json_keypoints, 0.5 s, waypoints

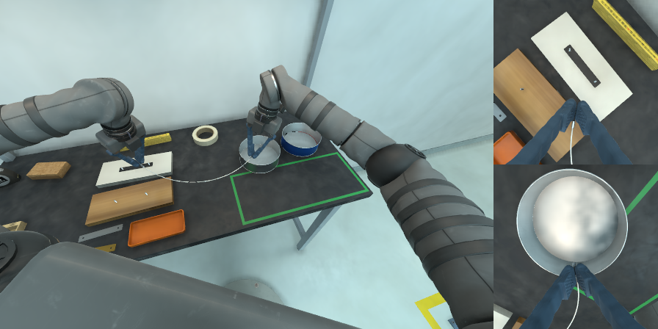R 539 102 81, -12 18 -98, -31 -94 -14, 1. L 380 453 122, 10 29 -95, 94 -35 0, 1. Camera 94 18 562, 62 15 -77, 24 -97 0
{"right": {"points": [553.6, 79.7, 198.2, 542.5, 111.5, 82.6, 536.0, 91.7, 79.7]}, "left": {"points": [367.5, 418.9, 236.0, 389.4, 449.7, 121.7, 369.9, 456.9, 121.8]}}

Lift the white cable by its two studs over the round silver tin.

{"right": {"points": [553.5, 79.8, 187.2, 542.3, 111.2, 71.5, 536.2, 92.4, 68.8]}, "left": {"points": [367.5, 418.3, 224.9, 389.2, 449.2, 110.5, 370.1, 456.2, 110.6]}}
